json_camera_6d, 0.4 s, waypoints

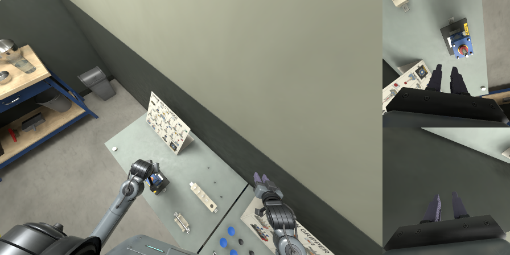R 342 246 634, 18 -30 94, -97 -23 12, 30. L -213 242 732, -3 32 95, -97 21 -10, 24. Base. Head 15 64. Camera 992, 0 -44 -90
{"right": {"position": [0.342, 0.246, 0.634], "rotation": [-0.177, 0.926, 0.335, -0.967, -0.227, 0.117], "gripper": 0.030}, "left": {"position": [-0.213, 0.242, 0.732], "rotation": [0.228, 0.925, -0.304, -0.973, 0.206, -0.104], "gripper": 0.024}, "base": [0.000, 0.000, 0.000], "head": [0.262, 1.117]}

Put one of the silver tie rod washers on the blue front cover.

{"right": {"position": [0.342, 0.246, 0.635], "rotation": [-0.177, 0.925, 0.335, -0.967, -0.227, 0.116], "gripper": 0.030}, "left": {"position": [-0.185, 0.229, 0.792], "rotation": [-0.252, 0.898, -0.361, -0.968, -0.229, 0.107], "gripper": 0.024}, "base": [0.000, 0.000, 0.000], "head": [0.264, 1.117]}
